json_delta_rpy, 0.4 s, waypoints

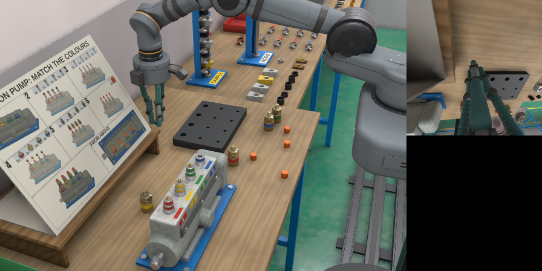R 701 -36 832, 1 0 -100, 69 -72 1, 16. Base. Camera 182 950 1512, 30 -78 -56, -94 -34 -3

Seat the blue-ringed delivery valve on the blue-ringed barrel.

{"arm": {"position": {"x": -99.5, "y": 101.3, "z": 84.9}, "rotation": {"roll": 0.1, "pitch": 0.6, "yaw": 0.0}, "grip": 0.09}}
